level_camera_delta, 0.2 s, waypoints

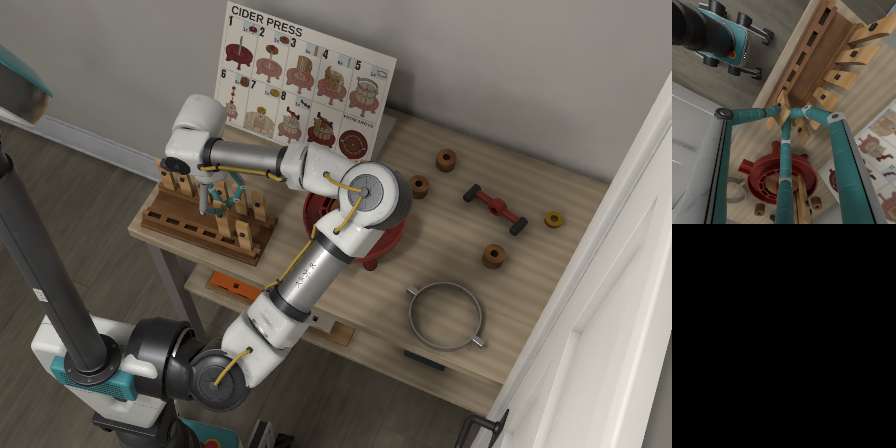R -247 1423 868, -1 100 0, 38 0 93, 3, tips 0 -10 197, 3 6 197, -3 6 198. Base. Camera 1595, 0 87 50, 100 1 0

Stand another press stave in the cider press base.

R506434498500497499566t500539480i456471468m544471467 B500500500
